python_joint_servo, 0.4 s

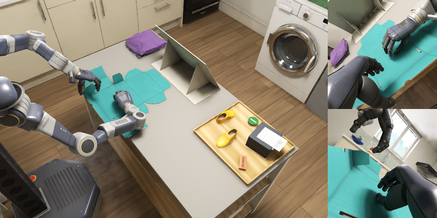R joints 27 39 -52 39 118 -78 -111, 523 -45 22, 7 71 -70, 6 70 71, 11, tips 15 35 123, 21 62 126, 4 62 126, -12 62 122, -28 64 109. L joints 28 61 -93 112 32 -89 72, 412 25 110, -10 2 -99, -98 15 10, 71, tips 15 -3 125, 21 -89 126, 4 -90 125, -12 -90 122, -28 -92 108. Torso joints 601. Base. Camera 142 -994 1111, 38 53 -76, 81 -59 0
right.servo_j([0.469, 0.681, -0.899, 0.672, 2.066, -1.364, -1.931])
right.gripper.move(0.011)
right.move_thumb(0.015, 0.035, 0.123)
right.move_index(0.021, 0.062, 0.126)
right.move_middle(0.004, 0.062, 0.126)
right.move_ring(-0.012, 0.062, 0.122)
right.move_little(-0.028, 0.064, 0.109)
left.servo_j([0.484, 1.059, -1.619, 1.951, 0.554, -1.556, 1.259])
left.gripper.move(0.071)
left.move_thumb(0.015, -0.003, 0.125)
left.move_index(0.021, -0.089, 0.126)
left.move_middle(0.004, -0.090, 0.125)
left.move_ring(-0.012, -0.090, 0.122)
left.move_little(-0.028, -0.092, 0.108)
torso.move(0.601)
base.move(0.000, 0.000, 0.000)

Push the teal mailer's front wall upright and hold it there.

right.servo_j([0.447, 0.679, -0.898, 0.640, 2.067, -1.360, -1.952])
right.gripper.move(0.040)
right.move_thumb(0.014, 0.006, 0.126)
right.move_middle(0.004, 0.061, 0.126)
right.move_ring(-0.012, 0.063, 0.122)
right.move_little(-0.028, 0.065, 0.109)
left.servo_j([0.506, 0.975, -1.748, 1.820, 0.435, -1.390, 1.266])
left.gripper.move(0.070)
left.move_thumb(0.015, -0.005, 0.125)
left.move_middle(0.004, -0.089, 0.126)
left.move_ring(-0.012, -0.091, 0.122)
left.move_little(-0.027, -0.092, 0.109)
torso.move(0.600)
